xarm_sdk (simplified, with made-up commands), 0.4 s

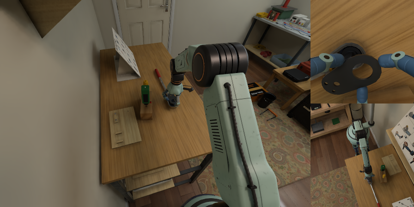R 582 -78 73, 0 0 -100, -49 87 0, 56, tips 0 -38 141, 31 17 139, -31 18 139. Base. Head -16 48. Camera 47 189 702, 64 -18 -74, -27 -96 0
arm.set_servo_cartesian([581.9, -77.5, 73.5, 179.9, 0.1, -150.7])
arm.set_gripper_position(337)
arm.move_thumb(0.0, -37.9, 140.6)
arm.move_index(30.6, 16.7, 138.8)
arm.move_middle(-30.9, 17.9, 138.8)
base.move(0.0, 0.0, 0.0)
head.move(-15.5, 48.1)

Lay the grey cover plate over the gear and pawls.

arm.set_servo_cartesian([603.7, -85.8, 53.0, 180.5, 0.2, -150.6])
arm.set_gripper_position(247)
arm.move_thumb(0.0, -33.9, 138.8)
arm.move_index(27.1, 14.7, 137.8)
arm.move_middle(-27.0, 14.8, 137.6)
